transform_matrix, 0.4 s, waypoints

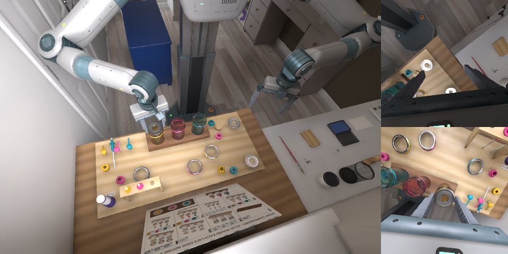R 448 -317 992, 0 0 -100, 26 -97 0, 66. L 449 198 1020, 0 0 -100, 42 91 0, 128. Base. Camera 838 -274 1656, -47 15 -87, 20 98 5
right matrix: 0.966 0.258 -0.001 0.448 0.258 -0.966 0.001 -0.317 -0.001 -0.001 -1.000 0.992; gripper: 0.066
left matrix: -0.907 0.422 -0.004 0.449 0.422 0.907 0.001 0.198 0.004 0.000 -1.000 1.020; gripper: 0.128
base: 0.000 0.000 0.000

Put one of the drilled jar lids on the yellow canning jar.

right matrix: 0.966 0.258 -0.002 0.448 0.258 -0.966 0.001 -0.317 -0.002 -0.001 -1.000 0.991; gripper: 0.084
left matrix: -0.907 0.422 -0.004 0.457 0.422 0.907 0.001 0.195 0.004 -0.001 -1.000 1.015; gripper: 0.088
